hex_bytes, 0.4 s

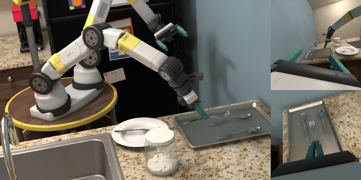R 197 896 1622, 48 87 8, 17 0 -98, 7. L 130 735 2113, 34 7 -94, -86 43 -28, 110. Camera 976, -4 42 91, 100 9 0

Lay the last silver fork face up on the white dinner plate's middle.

40B72A5707B37A88ACFFF8008007FF800800800000
